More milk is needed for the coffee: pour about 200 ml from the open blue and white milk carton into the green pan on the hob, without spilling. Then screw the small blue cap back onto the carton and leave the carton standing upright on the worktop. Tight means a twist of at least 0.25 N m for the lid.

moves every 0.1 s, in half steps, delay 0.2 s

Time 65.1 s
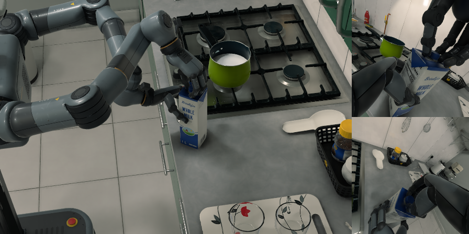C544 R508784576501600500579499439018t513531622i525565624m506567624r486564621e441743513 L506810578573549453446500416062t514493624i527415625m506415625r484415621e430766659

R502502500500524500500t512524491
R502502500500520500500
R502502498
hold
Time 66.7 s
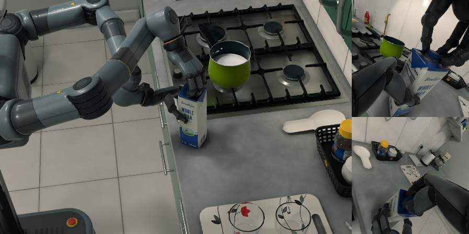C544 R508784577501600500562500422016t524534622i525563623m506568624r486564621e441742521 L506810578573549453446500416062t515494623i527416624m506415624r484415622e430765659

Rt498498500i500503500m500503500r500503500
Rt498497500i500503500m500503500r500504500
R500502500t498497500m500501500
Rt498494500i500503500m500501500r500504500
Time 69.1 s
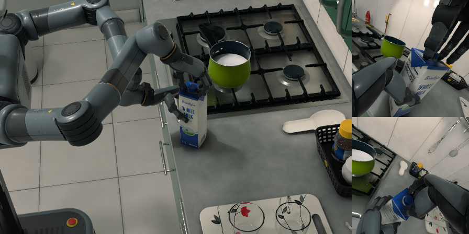C544 R508783576500600500599500490033t517523623i526572625m506572624r485571621e436744500 L506810579573550453447499415062t516493624i527415624m506415624r484416622e430766659

Rt500504500i500496500m500496500r501494500
Rt500503500i500496500m500496500r501494500
Rt500503500i500501500m500496500r501494500
Rt500499500i500501500m500496501r501494500
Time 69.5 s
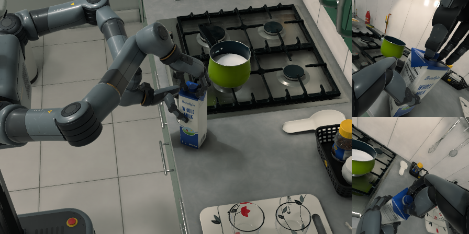C544 R508783576500600500599500490024t517527623i525567625m506567624r486563621e436744500 L506810579573550453447499415062t516493624i527415624m506415624r484416622e430766659

Rm500496501r501494499
Rt500501500i500499500m500501500r500499500
Rt501512497i499493498m500498498r500504500
Rt502522493i499488496m500495497
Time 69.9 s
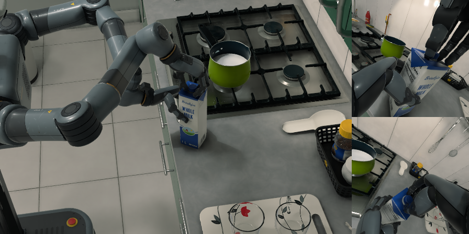C544 R508783576501600500599499490023t517526624i525568625m506563625r487556621e436744500 L506810579573550453447499415062t516493624i527415624m506415624r484416622e430766659

R500500500500502502500i499489497
R500500498500512500500t501518495
R502500498500524500500t501517495
R502500500500534500500
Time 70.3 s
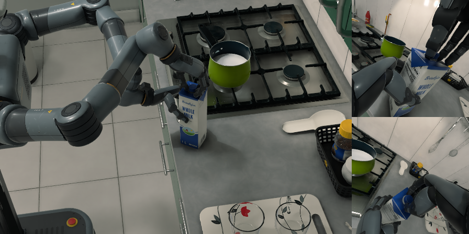C544 R508784576500600500599500488019t517530623i525567624m506563624r486560621e436744500 L506810578573550453447499415062t516493624i527415624m506415624r484416622e430766659

R502500502500542500500t503517495e511486537
R500500500498540500500
R500500500498530500500t507520494i499489497m500494498
R500500500500516500500t508522492i499487496m500493497
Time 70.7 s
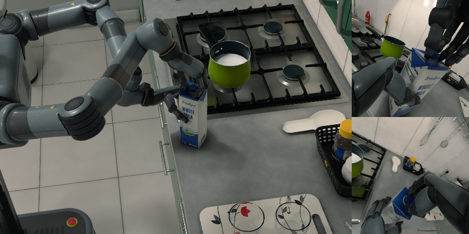C544 R508784576500600500593500463018t514530623i525566624m506564624r486560621e438742507 L506810578573550453446500416062t516494624i527415624m506415624r484416622e430765659

R500500498500506500500t508525491i499486495m500492497
hold
Rt509524491
R502500500500504500500i499486496
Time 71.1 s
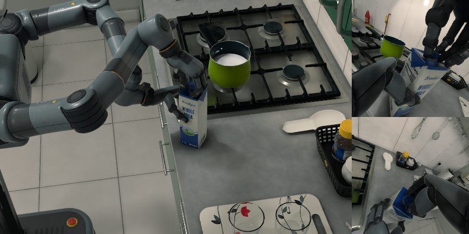C544 R508784576500600500589500454017t513531623i525566624m506563624r486560621e439742509 L506810578573550453446500416062t516493623i527415624m506415624r484416622e430765659

R502500500500514500500
R500500500500524500500
R500500500500520500500t510524491
hold
